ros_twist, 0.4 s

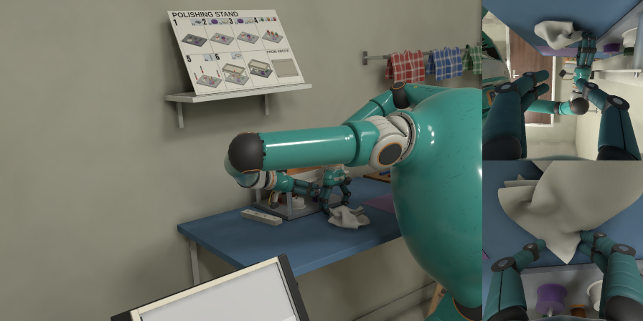R 464 20 20, 0 0 -100, 4 100 0, 52, tips 0 -35 145, 12 34 146, -12 34 146. L 391 196 148, 1 -93 -36, 100 1 0, 41, tips 0 30 146, 12 -29 147, -12 -29 146. Base. Camera -725 1092 558, 84 -50 -21, -52 -85 -7

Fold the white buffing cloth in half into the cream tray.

right_twist: {linear: {x: 0.000, y: 0.000, z: -0.012}, angular: {x: 0.00, y: 0.00, z: 0.00}}
right_gripper: {position: 0.052}
right_thumb: {thumb_x: 0.000, thumb_y: 0.000, thumb_z: 0.000}
right_index: {index_x: 0.000, index_y: 0.000, index_z: 0.000}
right_middle: {middle_x: 0.000, middle_y: 0.000, middle_z: 0.000}
left_twist: {linear: {x: 0.000, y: 0.000, z: 0.000}, angular: {x: 0.00, y: 0.00, z: 0.00}}
left_gripper: {position: 0.042}
left_thumb: {thumb_x: 0.000, thumb_y: 0.000, thumb_z: 0.000}
left_index: {index_x: 0.000, index_y: 0.000, index_z: 0.000}
left_middle: {middle_x: 0.000, middle_y: 0.000, middle_z: 0.000}
cmd_vel: {linear: {x: 0.000, y: 0.000}, angular: {z: 0.000}}
